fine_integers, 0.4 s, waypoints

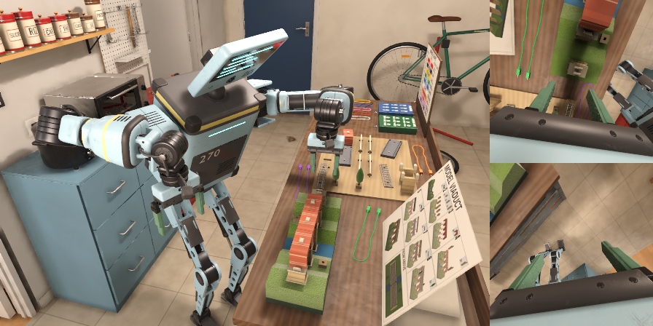R 411 -369 215, 0 0 -100, 0 -100 0, 110. L 492 137 183, 1 0 -100, -87 -49 -1, 61. Base. Camera 1094 -734 788, -66 58 -48, 67 74 -5
41083,-36917,21548,-31383,23,36,11000,49174,13743,18338,-27050,15867,-159,6058,0,0,0

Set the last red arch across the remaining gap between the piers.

41054,-36908,21550,-31400,23,38,11000,42724,27613,15632,-27252,15620,-22,6058,7,-12,0
